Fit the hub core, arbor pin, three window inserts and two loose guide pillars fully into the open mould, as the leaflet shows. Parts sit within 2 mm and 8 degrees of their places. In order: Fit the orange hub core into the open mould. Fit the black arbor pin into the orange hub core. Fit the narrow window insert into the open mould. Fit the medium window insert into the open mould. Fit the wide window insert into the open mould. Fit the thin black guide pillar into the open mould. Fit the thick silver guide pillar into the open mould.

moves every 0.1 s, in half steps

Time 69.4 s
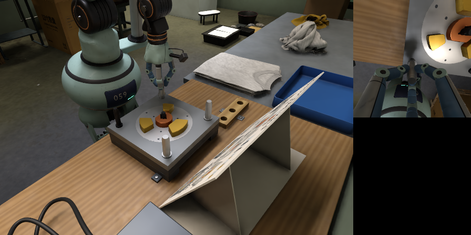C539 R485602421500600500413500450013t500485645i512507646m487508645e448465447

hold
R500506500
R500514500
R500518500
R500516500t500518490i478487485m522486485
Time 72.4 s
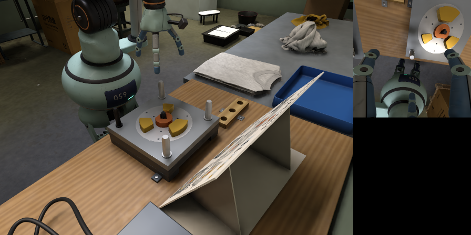C539 R485577421500600500413500450142t500418647i571541647m429541647e430460461

done
